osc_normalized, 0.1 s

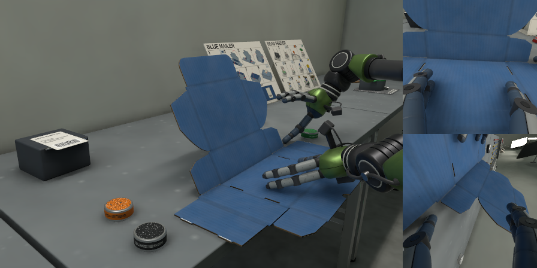R 632 -267 79, 42 84 -34, -4 39 92, 126, tips 0 -70 147, 12 74 147, -12 74 147. L 523 -71 23, 91 -2 -42, -3 -100 -1, 126, tips 0 75 146, 12 -74 147, -12 -72 147. Base. Camera 238 573 317, 61 -73 -30, -77 -64 1

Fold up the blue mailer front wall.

[-0.014, 0.000, 0.001, 0.000, 0.000, 0.000, -1.00, 0.000, -0.010, -0.007, 0.000, 0.000, 0.000, 0.000, 0.000, 0.000, 0.000, 0.000, 0.000, 0.000, 0.000, 0.000, -0.99, 0.000, 0.000, 0.000, 0.000, 0.000, 0.000, 0.000, -0.006, -0.002, 0.000, 0.000, 0.000]
